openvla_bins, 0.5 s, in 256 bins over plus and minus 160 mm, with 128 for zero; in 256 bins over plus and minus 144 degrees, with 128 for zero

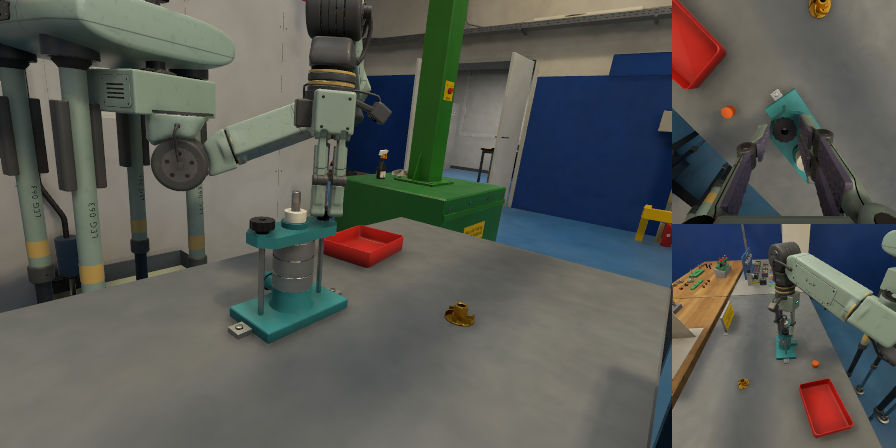R -18 -36 539, -7 96 26, 20 27 -94, 37. Base. Camera 273, 7 -96 -27

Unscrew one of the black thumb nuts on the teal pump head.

128 128 128 124 179 142 78 128 128 128
